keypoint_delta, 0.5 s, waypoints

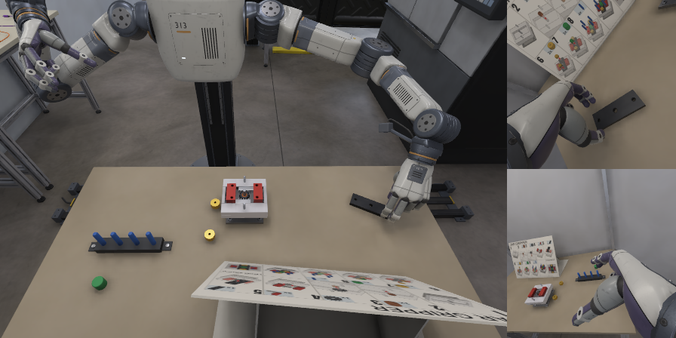R -401 289 546, 75 62 -24, -25 -8 -97, 96, tips 15 -12 123, 24 105 124, 6 106 125, -10 40 67, -22 39 60. L 368 567 387, 0 100 0, 45 0 89, 53, tips 15 -13 125, 24 -81 125, 6 -81 125, -10 -40 66, -21 -39 60. Camera 607, 1 74 67, 100 -1 0

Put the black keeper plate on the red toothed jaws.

R500500500t500500500i499500500m500500500r500500500l501500500 L504503500502499504497499496t500500500i500500500m500500500r500500500l500500500
